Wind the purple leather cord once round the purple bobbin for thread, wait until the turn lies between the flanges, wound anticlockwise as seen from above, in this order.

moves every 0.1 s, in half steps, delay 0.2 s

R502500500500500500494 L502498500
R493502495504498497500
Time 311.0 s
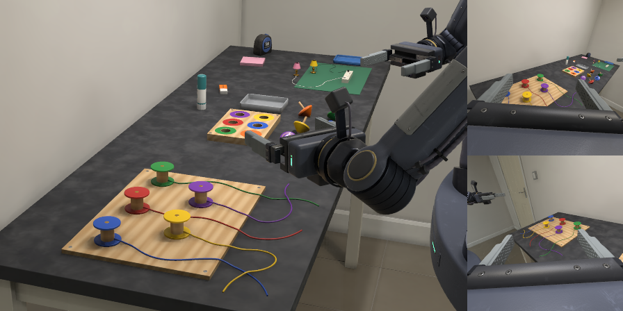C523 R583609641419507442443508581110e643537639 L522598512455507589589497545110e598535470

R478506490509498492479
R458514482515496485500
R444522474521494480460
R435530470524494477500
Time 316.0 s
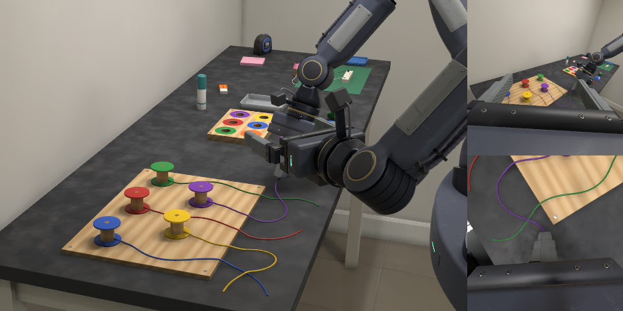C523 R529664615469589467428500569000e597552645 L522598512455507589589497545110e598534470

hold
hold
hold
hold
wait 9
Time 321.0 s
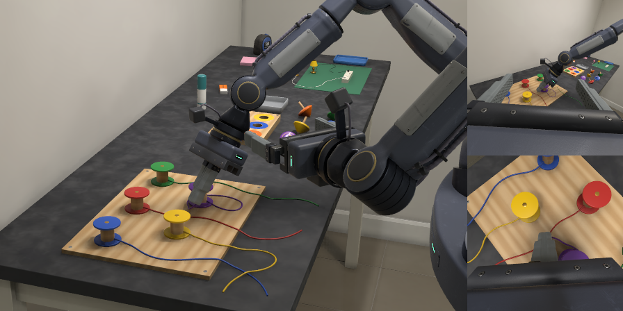C523 R488661575458585467438500579000e570561614 L522598512455507589589497545110e598535470

R551500598501512496500
R525500609500514498500
R507500613500514498500
R500500614500514500500
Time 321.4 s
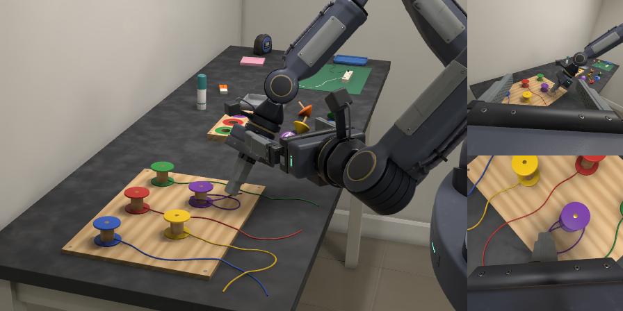C523 R504661589459586471442500582000e579553623 L522598512455507589589497545110e598535470

R499498612500514500500e523512557
R501498612500514500500e523514555
R500500614500514500500e522516551
R500508606500514502500e517520546
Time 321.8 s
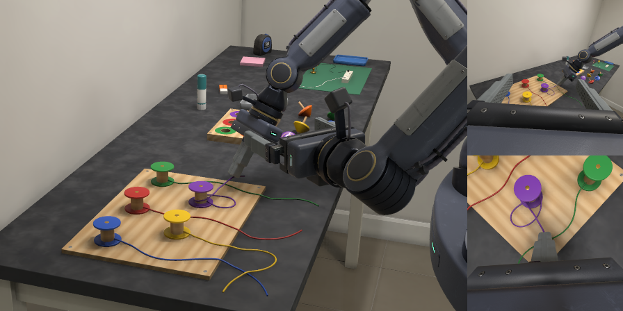C523 R504661609457586474449500586000e585554635 L522598512455507589589497545110e598535470

R500514598500514502500e513524544
R500520575500510502500e505526536
R502522551500506500500
R502520532500504500500
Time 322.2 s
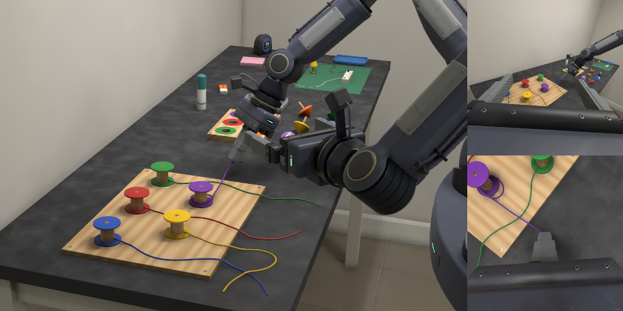C523 R504662634454586479460500592000e589558645 L522598512455507589589497545110e598535470

R502514522
R501510516500502502500
R501508518
R499506518500502500500
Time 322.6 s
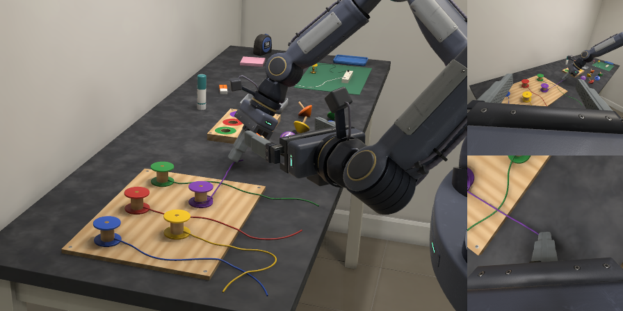C523 R504667642453586481463500593000e589562649 L522598512455507589589497545110e598535470

R502508520500502500500
R501506518500502500500
R501502518500502500500
R500500512
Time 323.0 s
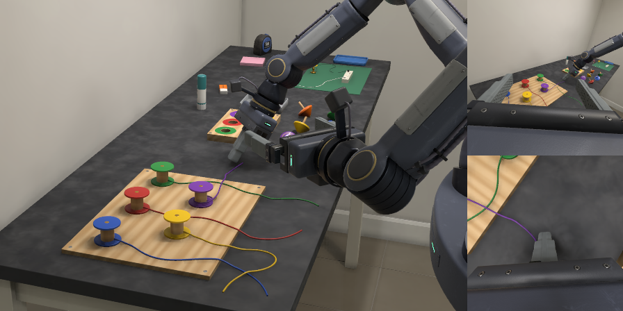C523 R504669646452586481464500593000e589564651 L522598512455507589589497545110e598535470

hold
R502498500
hold
hold
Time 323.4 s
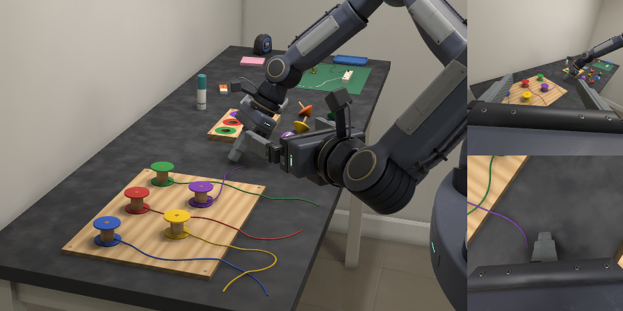C523 R504669649452586482465500594000e589565652 L522598512455507589589497545110e598535470

hold
hold
R504498499
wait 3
R501484496500500500524
R502472489502498498500
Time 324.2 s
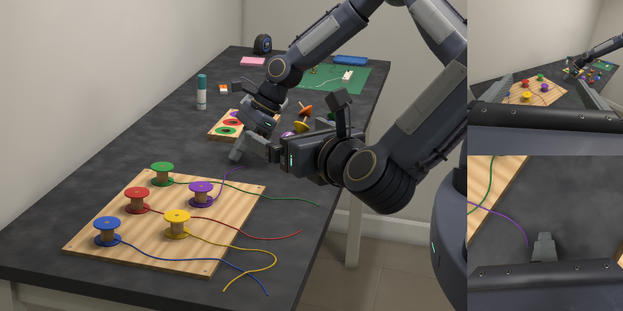C523 R504669649452586482465500594000e589565652 L522598512455507589589497545110e598535470

R502472477502494498500
R502482467503492495500
R504498467503492495500
R504512467501494496500
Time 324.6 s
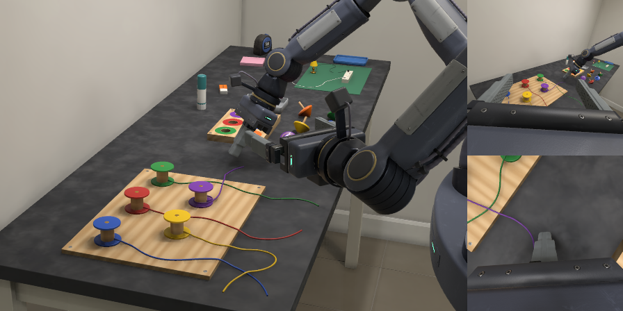C523 R504665646454587481462500593003e590562650 L522598512455507589589497545110e598535470

R504522477
R504524487
R503520493
R502516498
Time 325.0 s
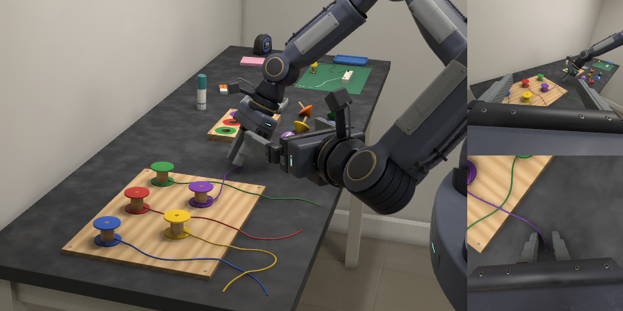C523 R505667640457588481459500591024e587561647 L522598512455507589589497545110e598535470

R500508500
hold
hold
R502504500500500500476
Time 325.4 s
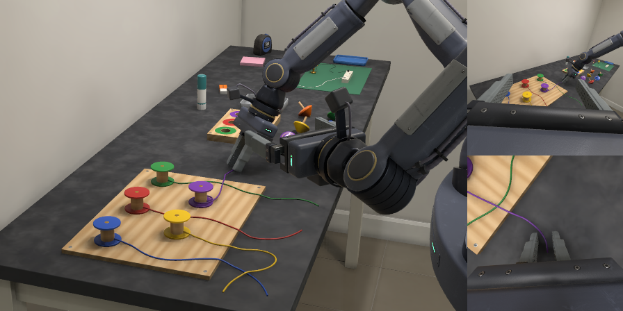C523 R505670640457588480459500591024e586563647 L522598512455507589589497545110e598535470

hold
hold
hold
hold
hold
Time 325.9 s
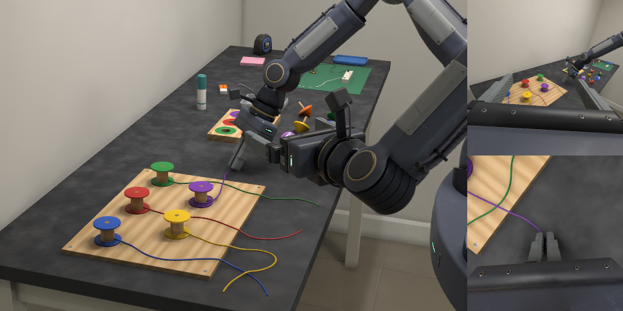C523 R505670640457588480459500591001e586563647 L522598512455507589589497545110e598535470

R500502500
R500496502
R500490502
R499484504
R501482506
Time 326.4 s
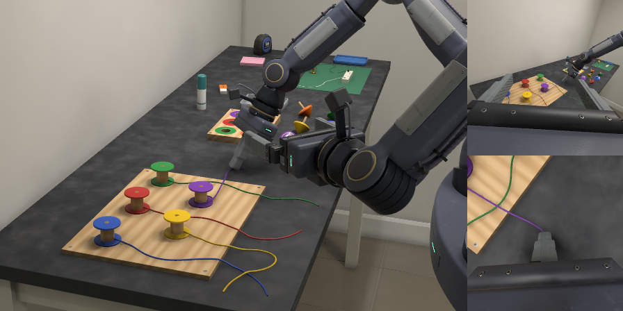C523 R505670640457588480459500591000e586563647 L521598512455507589589497545110e598535470

hold
R502494502
hold
hold
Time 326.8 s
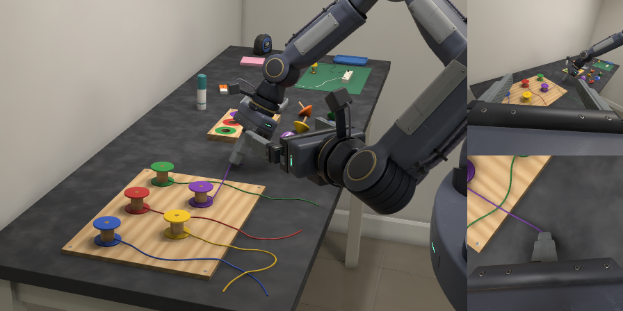C523 R505667641457588480459500591000e587562647 L522598512455507589589497545110e598535470

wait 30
R499500506
R498502513
R499502516
R499502516
R499502516
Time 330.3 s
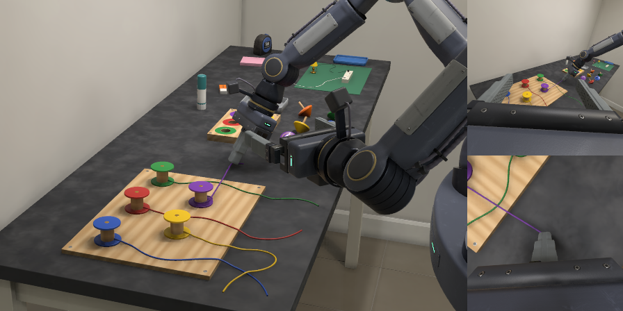C523 R504668642457588480459500591000e587562647 L522598512455507589589497545110e598535470

R499502515
R498500513
R498500513
R500500512
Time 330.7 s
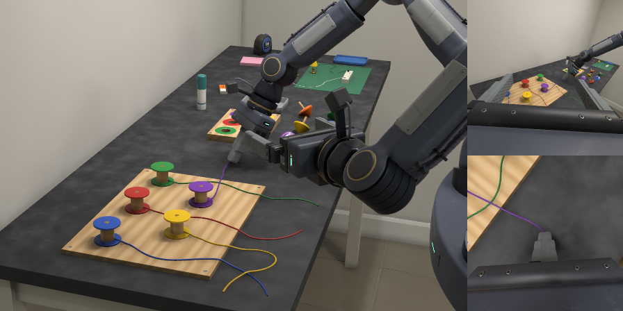C523 R504669645457588480459500591000e587564649 L522598512455507589589497545110e598535470

R500500512
R500500510
R500500508
hold
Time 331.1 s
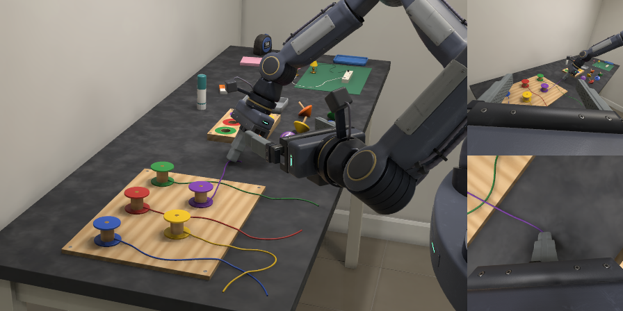C523 R503669648457588481459500591000e587565650 L522598512455507589589497545110e598535470

R500498502
hold
hold
hold
hold
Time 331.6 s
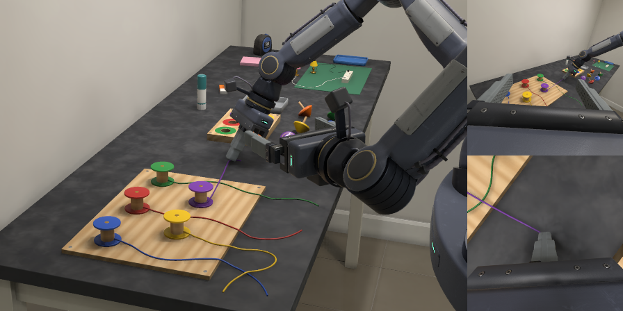C523 R503669649457588480459500591000e587565650 L522598512455507589589497545110e598535470

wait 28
R502500500500500500516
hold
hold
hold
hold
hold
R502488500500500500508
